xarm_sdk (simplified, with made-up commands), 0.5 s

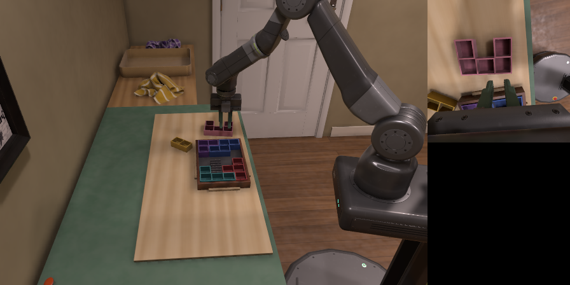R 561 -253 71, 0 1 -100, -99 -16 0, 20. Base. Camera 394 816 746, 16 -80 -57, -98 -20 0
arm.set_servo_cartesian([560.9, -253.2, 70.8, -179.9, 0.3, -80.6])
arm.set_gripper_position(153)
base.move(0.0, 0.0, 0.0)

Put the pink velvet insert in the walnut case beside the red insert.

arm.set_servo_cartesian([571.4, -281.2, 65.8, -179.8, 0.1, -83.0])
base.move(0.0, 0.1, 0.0)
